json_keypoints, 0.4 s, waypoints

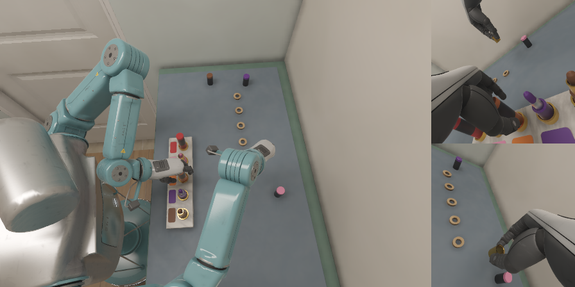R 658 1 154, 1 0 -100, 87 50 1, 6, tips 17 32 124, 17 60 125, 7 45 63. L 430 38 86, 20 3 -98, -97 -16 -20, 26, tips 15 -19 124, 15 -75 126, 6 -45 68. Base. Camera 501 -217 799, 8 43 -90, 97 -24 -3
{"right": {"points": [657.5, 0.4, 273.6, 647.0, -5.8, 153.5, 669.5, 7.1, 153.7], "thumb": [16.7, 31.9, 124.1], "index": [16.6, 60.4, 125.5], "middle": [6.8, 45.2, 62.9]}, "left": {"points": [406.6, 34.0, 203.5, 407.6, 34.1, 81.3, 452.5, 41.6, 90.5], "thumb": [15.5, -18.7, 124.1], "index": [15.1, -75.4, 125.6], "middle": [6.0, -44.9, 68.3]}, "base": [0.0, 0.0, 0.000]}

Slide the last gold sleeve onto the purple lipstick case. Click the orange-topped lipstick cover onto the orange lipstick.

{"right": {"points": [659.2, 0.6, 273.1, 651.1, -4.1, 153.1, 668.5, 5.8, 153.2], "thumb": [18.1, 46.1, 119.9], "index": [18.5, 45.4, 120.3], "middle": [6.8, 45.4, 63.0]}, "left": {"points": [408.8, 35.1, 210.2, 406.9, 34.9, 88.0, 451.8, 42.2, 96.0], "thumb": [15.6, -18.8, 124.1], "middle": [5.3, -45.0, 81.7]}, "base": [0.0, 0.1, 0.000]}
